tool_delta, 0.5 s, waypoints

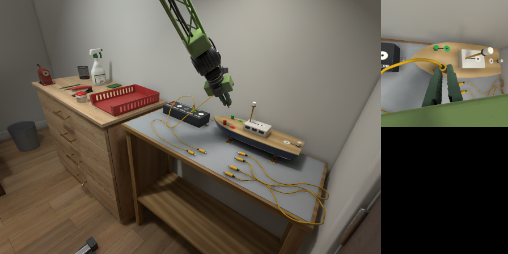R 190 318 819, 53 81 27, 82 -40 -40, 12. Base. Camera 1345, 3 48 88, 100 -6 0

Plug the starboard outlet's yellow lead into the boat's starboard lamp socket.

R529529573506517560488 B500500500
